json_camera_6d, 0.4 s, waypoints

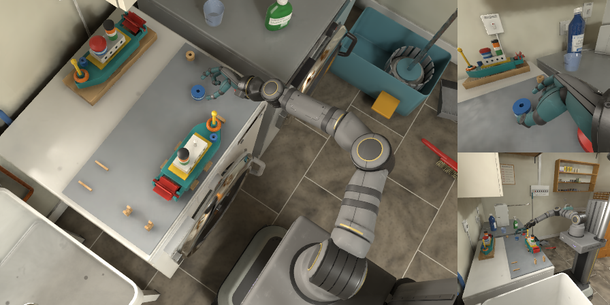R -62 -187 1337, -81 36 45, -25 -92 29, 35, tips 13 7 105, 13 72 105, 6 37 63. Base. Camera 1264, 5 -31 -95
{"arm": {"position": [-0.062, -0.187, 1.337], "rotation": [-0.525, -0.123, -0.842, -0.248, -0.924, 0.290], "gripper": 0.035, "thumb": [0.013, 0.007, 0.105], "index": [0.013, 0.072, 0.105], "middle": [0.006, 0.037, 0.063]}, "base": [0.000, 0.000, 0.000]}

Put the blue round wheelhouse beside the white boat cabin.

{"arm": {"position": [-0.084, -0.177, 1.352], "rotation": [-0.519, -0.133, -0.844, -0.240, -0.925, 0.293], "gripper": 0.027, "thumb": [0.013, 0.012, 0.105], "index": [0.013, 0.066, 0.105], "middle": [0.005, 0.037, 0.062]}, "base": [0.000, 0.000, 0.000]}
